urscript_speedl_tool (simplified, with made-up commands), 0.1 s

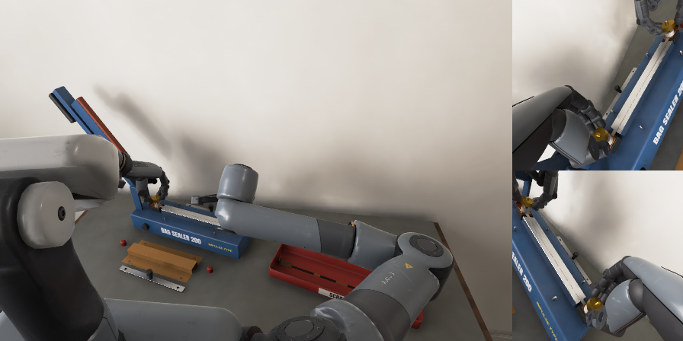R -66 559 629, -1 100 4, -5 -4 100, 18, tips 17 30 123, 25 65 124, 6 64 124, -13 42 57. L -300 557 725, -1 100 8, -73 4 -68, 18, tips 16 -29 123, 25 -63 125, 6 -63 124, -13 -42 57. Camera 673, -1 55 84, 100 2 0

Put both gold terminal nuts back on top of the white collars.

right: speedl(in_tool([0.001, 0.001, 0.006, 0.00, 0.00, 0.00]), a=5)
right: rq_move(245)
right: set_thumb([0.000, 0.000, 0.000])
right: set_index([0.000, 0.000, 0.000])
right: set_middle([0.000, 0.000, 0.000])
right: set_ring([0.000, 0.000, 0.000])
left: speedl(in_tool([0.000, 0.000, 0.004, 0.00, 0.00, 0.00]), a=5)
left: rq_move(247)
left: set_thumb([-0.010, 0.014, 0.005])
left: set_index([0.000, 0.000, 0.000])
left: set_middle([0.000, -0.010, 0.013])
left: set_ring([-0.001, -0.010, 0.001])
